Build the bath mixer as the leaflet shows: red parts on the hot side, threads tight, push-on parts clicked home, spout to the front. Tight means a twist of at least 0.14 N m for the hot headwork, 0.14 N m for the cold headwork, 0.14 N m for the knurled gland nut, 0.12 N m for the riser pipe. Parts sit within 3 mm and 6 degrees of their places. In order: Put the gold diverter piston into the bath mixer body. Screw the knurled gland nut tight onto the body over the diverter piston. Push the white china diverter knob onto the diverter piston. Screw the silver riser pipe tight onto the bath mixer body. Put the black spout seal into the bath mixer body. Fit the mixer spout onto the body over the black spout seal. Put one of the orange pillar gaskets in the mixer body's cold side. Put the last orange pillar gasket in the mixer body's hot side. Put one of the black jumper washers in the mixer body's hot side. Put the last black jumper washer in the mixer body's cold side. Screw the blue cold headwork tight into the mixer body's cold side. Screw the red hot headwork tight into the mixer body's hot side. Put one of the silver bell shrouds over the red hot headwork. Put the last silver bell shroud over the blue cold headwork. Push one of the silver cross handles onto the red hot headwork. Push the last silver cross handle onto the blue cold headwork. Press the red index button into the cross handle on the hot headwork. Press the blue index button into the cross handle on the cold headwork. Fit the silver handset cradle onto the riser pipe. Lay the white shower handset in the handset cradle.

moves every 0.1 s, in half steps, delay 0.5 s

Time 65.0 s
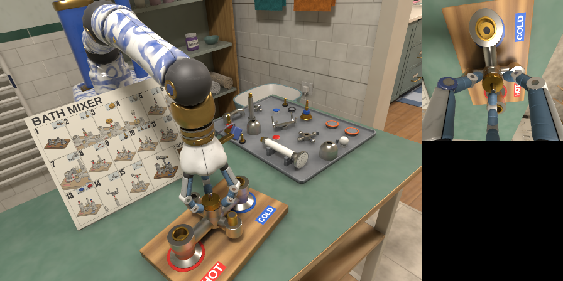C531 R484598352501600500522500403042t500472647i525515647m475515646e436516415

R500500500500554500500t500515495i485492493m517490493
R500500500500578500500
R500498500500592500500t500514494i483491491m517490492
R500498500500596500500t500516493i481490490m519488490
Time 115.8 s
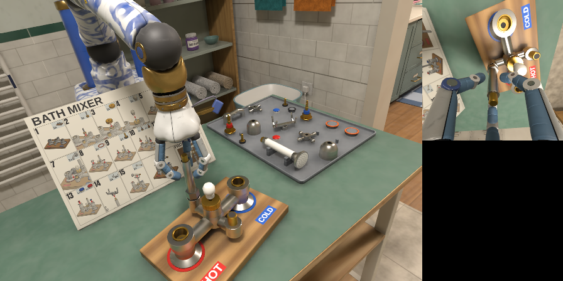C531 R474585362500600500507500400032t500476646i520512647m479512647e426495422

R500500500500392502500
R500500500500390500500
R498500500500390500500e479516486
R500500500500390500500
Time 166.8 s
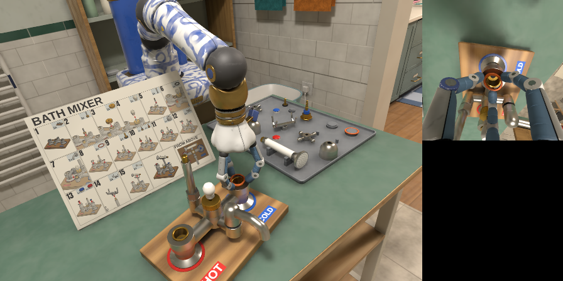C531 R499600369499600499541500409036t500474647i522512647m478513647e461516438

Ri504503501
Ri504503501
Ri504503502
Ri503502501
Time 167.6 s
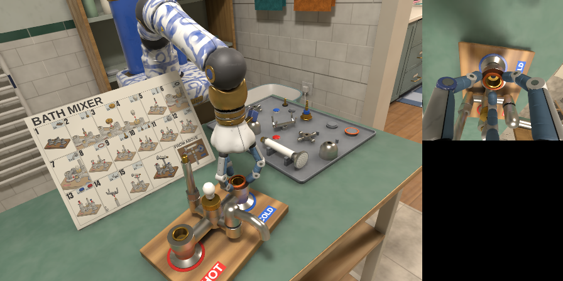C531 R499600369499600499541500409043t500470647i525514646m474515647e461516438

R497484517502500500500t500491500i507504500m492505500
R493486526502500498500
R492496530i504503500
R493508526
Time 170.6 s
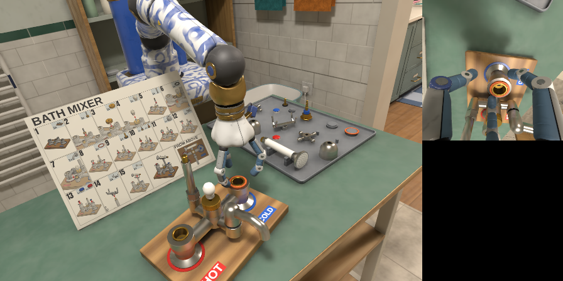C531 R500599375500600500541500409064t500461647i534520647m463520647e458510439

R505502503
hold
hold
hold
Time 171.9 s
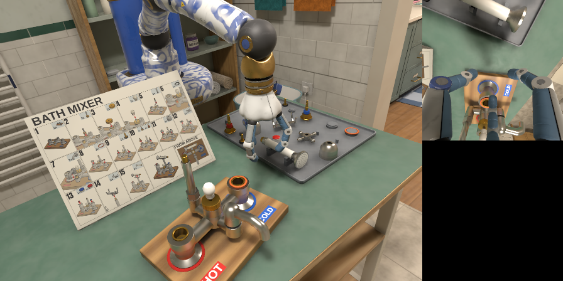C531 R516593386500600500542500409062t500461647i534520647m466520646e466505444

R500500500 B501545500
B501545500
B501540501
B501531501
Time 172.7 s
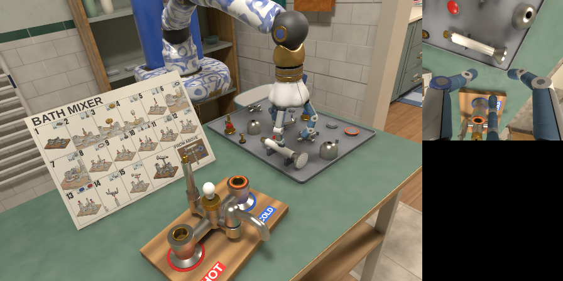C531 R537593399500600500542500409062t500461647i534520647m466520646e486505457

hold
R521506514500482500500t500501500i499499500
R540512526500464500500m501499500
R557518537500450500500t500508498i490494497m509494498
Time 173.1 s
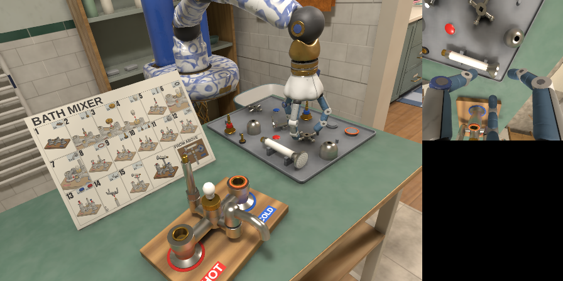C531 R545593404500600500542500409062t500461647i534520647m466520646e494505462

R564522542500444500500t500502500i498499500m501499500
R568522543500440500500t500505499i494497499m505497499
R568522543500440500500t500499501i502501501m499501501
R569522545498438500500
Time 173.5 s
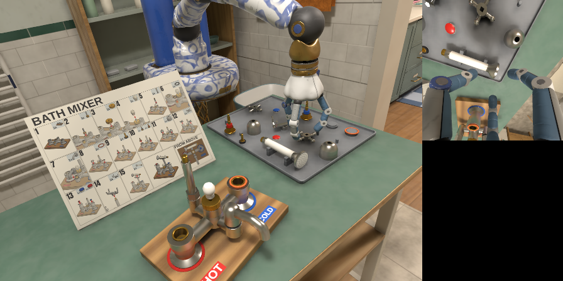C531 R546593405500600500546500411062t500461647i534520647m466520646e495505462

R569522547500438500500
R569522545500438500500
R569524545500438498500
R571524547500440498500
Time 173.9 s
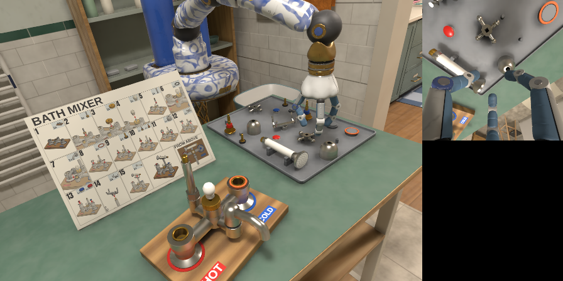C531 R560598413500600500578500437052t500465646i529517646m470517646e502509463

R568524543498442500500
R561526540498446500500
R550524535500454498500
R538526525500466498500
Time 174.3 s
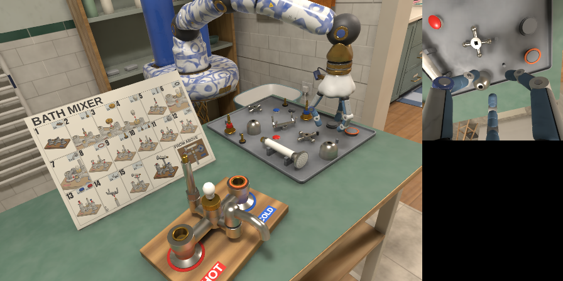C531 R575603423499600500598501479053t500465647i530517646m470517646e511515466

R526528517500476500500
R514518509500488500500
hold
hold
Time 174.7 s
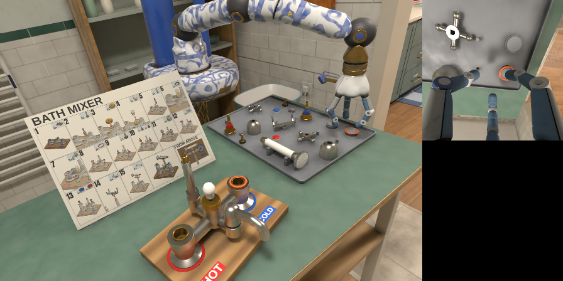C531 R589608432499600500597501523054t500465647i530517646m470518646e521523470

hold
R500514500500500498500
R500526500
R500528500
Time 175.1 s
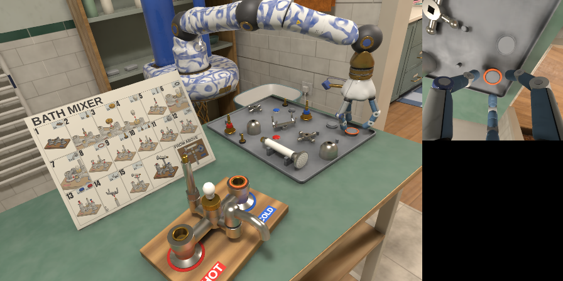C531 R595613436499600500591500541054t500465647i530517646m470518646e526530473

R500522500
R500512500
Re495504495
hold
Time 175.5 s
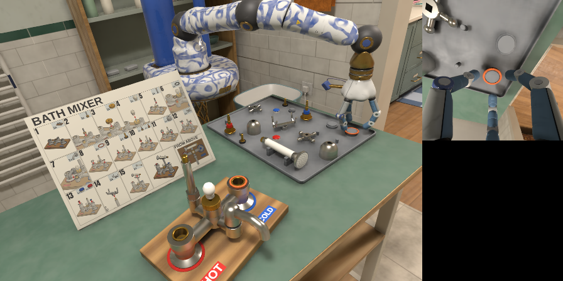C531 R595614436500600500591500541054t500465647i530517646m470518646e526530473

Rt500503500i498499500m502499500
Rt500505500i496498500m504498500
Rt500505500
Rt500505500i496498500m504498500
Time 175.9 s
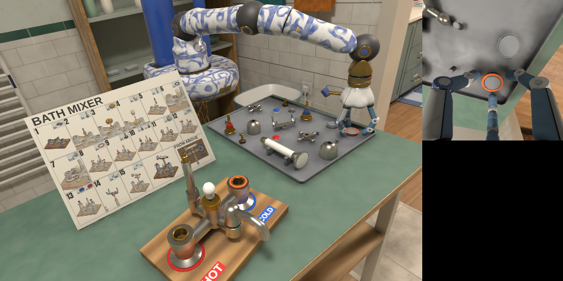C531 R595619436501600500591499541054t500465647i530517646m470518646e527533473

Rt500504500i496498500m504498500
R500500500t500501500i499500500m500499500
Rt500501500i499499500m501499500
Rt500501500i499499500m501499500
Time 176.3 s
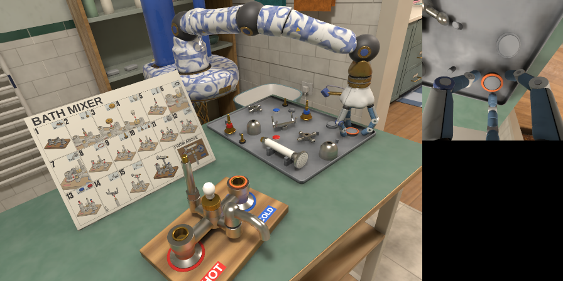C531 R595619436501600500591499541050t500467647i528516646m471517646e526533473

hold
hold
Rt500501500
hold
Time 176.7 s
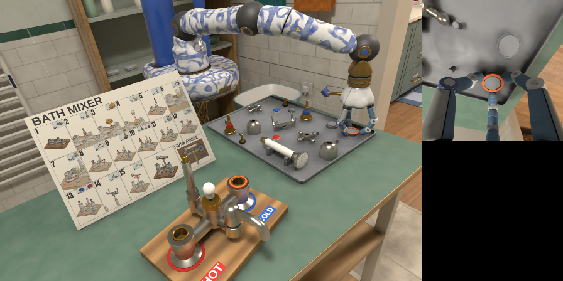C531 R595619436501600500591499541040t500472647i524514646m476515646e526533473

R500498500t500502500i499499500
R500486500
R500474500m501499500
R500472500
R500476500
R500484500
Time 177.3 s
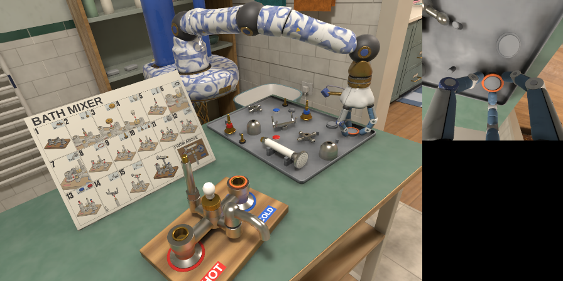C531 R595619436501600500591499541039t500473647i524514646m476514646e527533473

hold
Ri499499500m501499500
hold
R498496502
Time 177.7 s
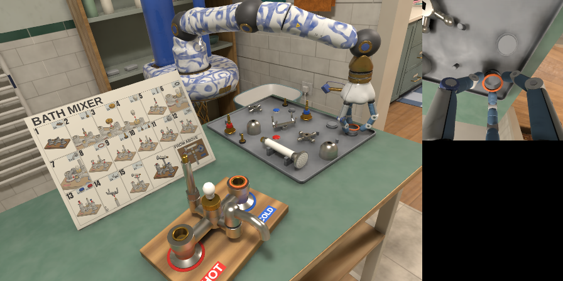C531 R595615436501600500591499541038t500474647i523513647m476514646e526530473

R491478506
R482456512
R472432520e460430486
R466420525e455422489
R472430520t500502500i499500500e465436497
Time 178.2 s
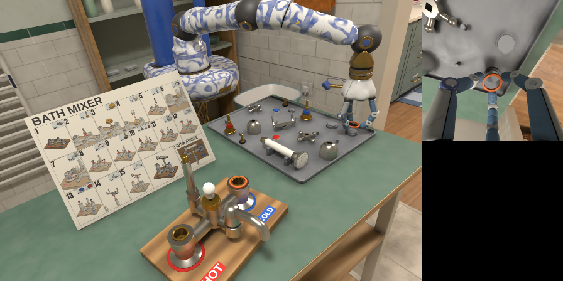C531 R596613436501600500591499541037t500474647i523513647m477513647e526529473

R479450515e480458500
R489474508
hold
hold
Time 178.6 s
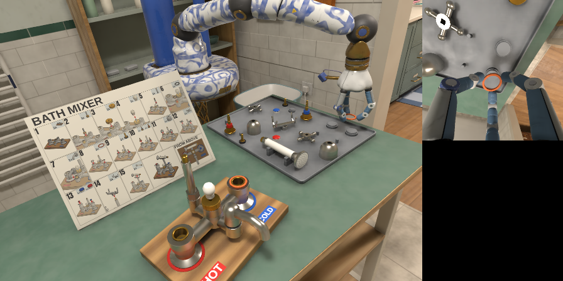C531 R592605439501600500591499541036t500474647i523513647m477513647e520519471

R500500500500500502500
hold
hold
hold
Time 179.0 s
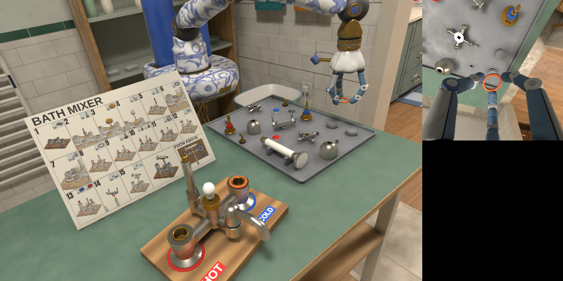C531 R587593442501600499591499541035t500475647i522513647m477513647e514508471

B500496500
B500489500
B500482500
B500474500
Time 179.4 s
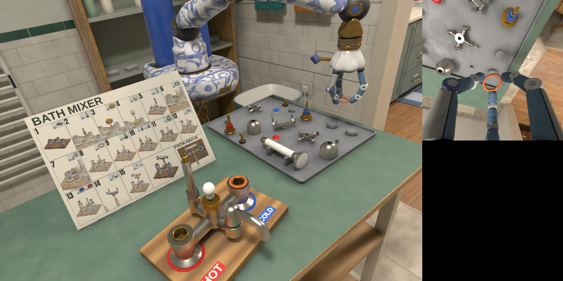C531 R587593442500600500591500541035t500476647i522513647m477513647e515509471

B500467500
B500461500
B500455500
B500449500
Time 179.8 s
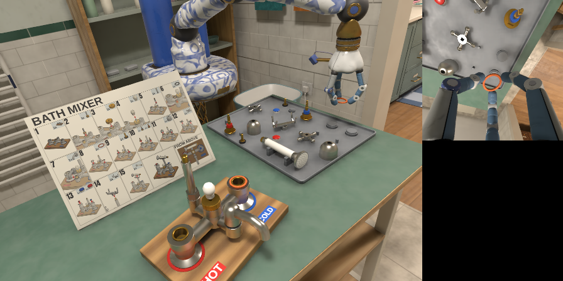C531 R585593440500600500591500541035t500476647i522513647m477513647e513509470

B499445500
B499442500
R500498502 B500439500
B500437500
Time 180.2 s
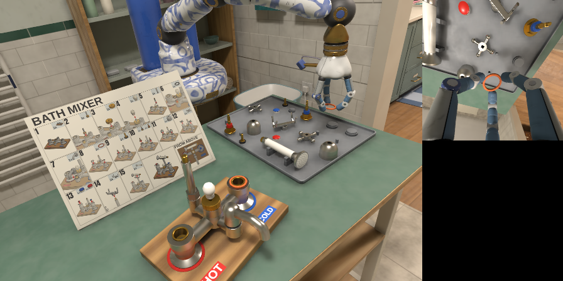C531 R572593432500600500591500541035t500476647i522513647m477513647e502509462

B500438500
B500438501
B500439501
B499441500
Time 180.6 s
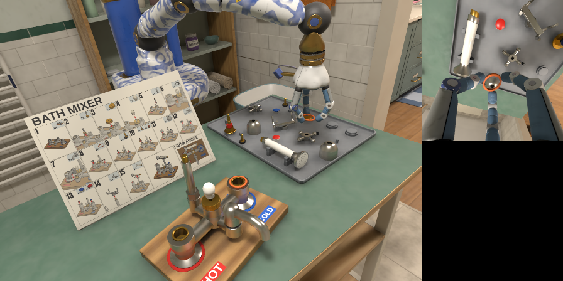C531 R552593418500600500591500541035t500476647i522513647m477513647e482509449

B499446500
B500449500
B500454500
B500459500
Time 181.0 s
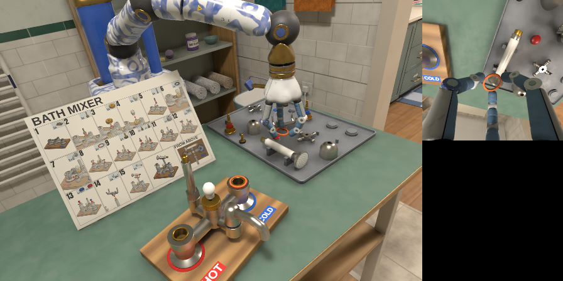C531 R530593403500600500591500541035t500476647i522513647m477513647e460509434

B500467500
B500474500
B500481500
B500489500
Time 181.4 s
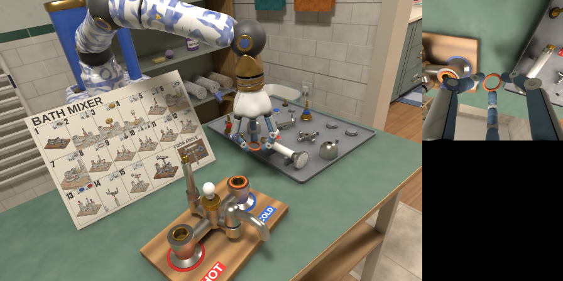C531 R511593390500600500591500541035t500476647i522513647m477513647e440509420

hold
hold
R499472496500502500500
R495446485500506500500
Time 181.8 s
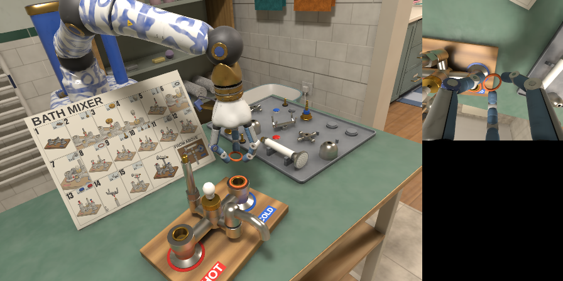C531 R499593382500600500591500541035t500476647i522513647m477513647e428509411

R488442451500518500500
R481456418500530500500
R475476397498536498500
R469492390495540497500
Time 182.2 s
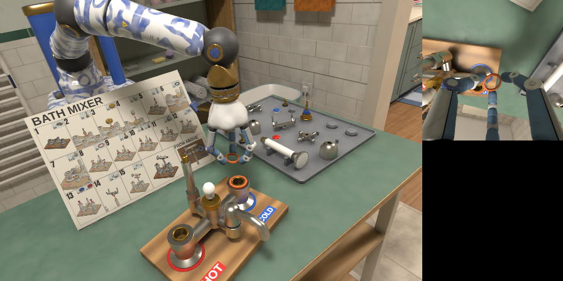C531 R498593381500600500591500541035t500476647i522513647m477513647e425509410

R462502394492542493500
R450506398490542490500
R428504411492540493500
R414508428500538498500
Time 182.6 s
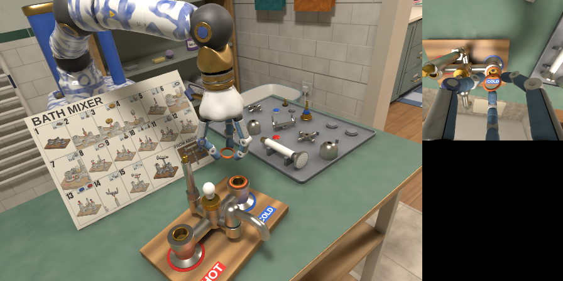C531 R495582368500600500597500526035t500476647i522513647m477513647e425508410

R420534451504532501500
R436562466505524505500
R464566483505514505500
R487556495503504504500
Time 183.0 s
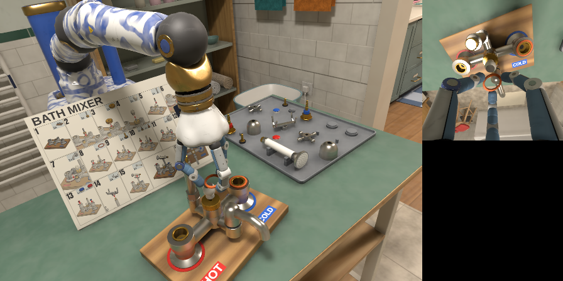C531 R485582346505600494600495495035t500476647i522513647m477513647e425516406

R498532500
hold
R500500500500500500500
hold
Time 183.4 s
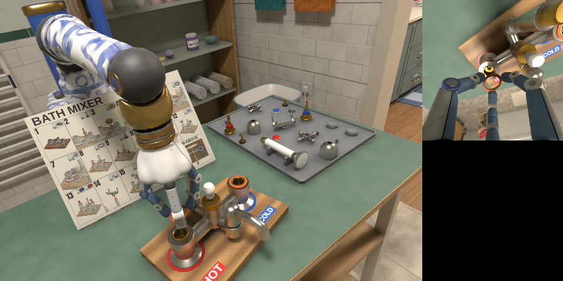C531 R470591336502600497596497474035t500476647i522513647m477513647e417519400

hold
R502504500502500502500
R504510497
R504514499
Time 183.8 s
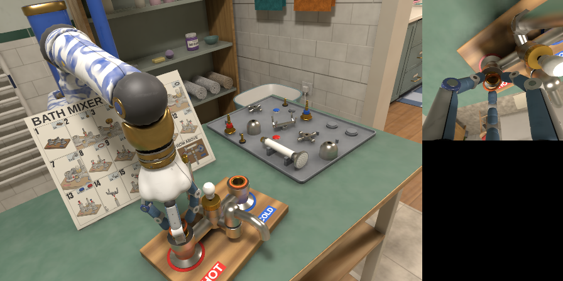C531 R469597336501600498596498473035t500476647i522513647m477513647e417523399

R500512500
R498508500
R500506500
R500504500
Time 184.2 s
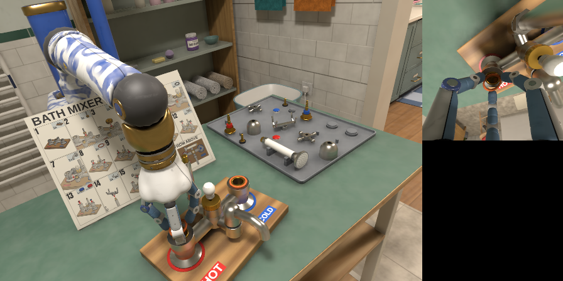C531 R469597336501600499596499473035t500476647i522513647m477513647e418525399

hold
Rt500498500i501500500m500501500
Rt500496500i503501500m498501500
Rt500494500i504502500m497502500
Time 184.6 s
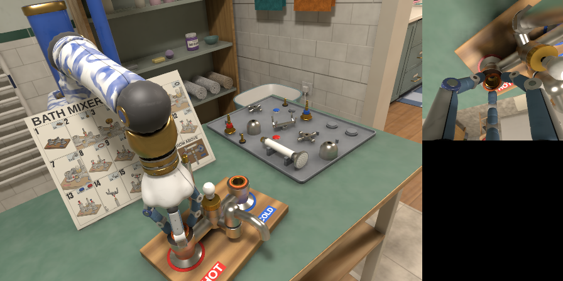C531 R469600336500600499596499473035t500476647i522513647m477513647e419528400

Rt500494500
Rt500494501m498501500
Rt500498500
hold
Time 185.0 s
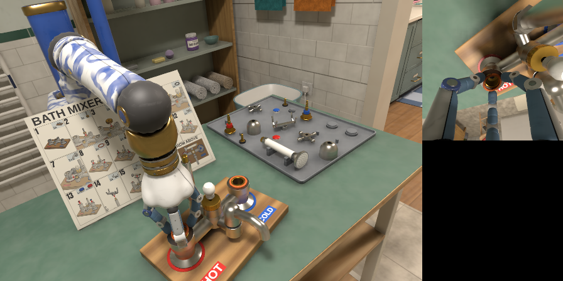C531 R469600336500600499596500473035t500476647i522513647m477513647e419528400

hold
hold
R499490494498500498500t500495500i505503500m495503500
R500484488495500497500t500491500i508505500m492505500
R500486482491500494500t500492500i507504500
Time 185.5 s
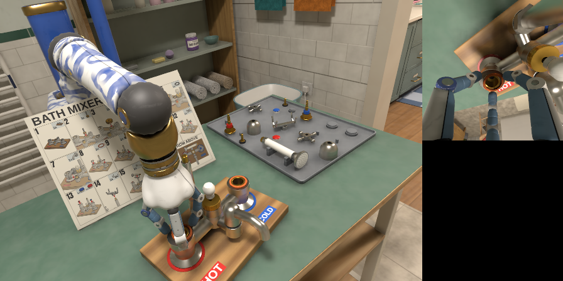C531 R469600336500600499596499473045t500469647i526515647m474515647e419528400

R501496477486500491500
R500506482490500492500m498501500e478488490
R500512488495500497500e487506495
R499510496498500498500
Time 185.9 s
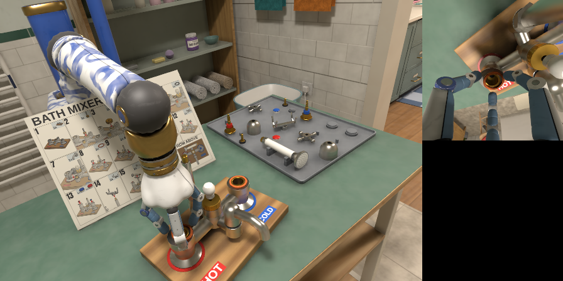C531 R469599335501600498596498473049t500467647i528516647m472516647e419527400

R496502499
R494500499
R494500499
R496500499
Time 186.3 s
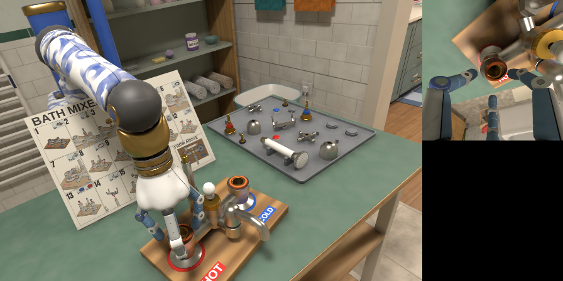C531 R470599331506599491596492473062t500461647i534519647m466520647e415523398

R494500499
R496500499
hold
hold
